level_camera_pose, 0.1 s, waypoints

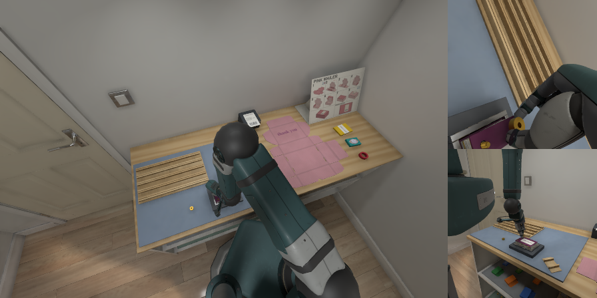R -44 883 309, 10 99 13, -74 -1 67, 4, tips 13 34 124, 16 63 125, 7 44 67. Base. Head 26 57. Camera 955, 0 84 54, 100 0 0
R489721327510599513426499567004t500500500i500500500m500500500 B500500500 E500500

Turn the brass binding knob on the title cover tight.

R490722327461592498492499600000t504513496i501487496m500500496 B500500499 E499500
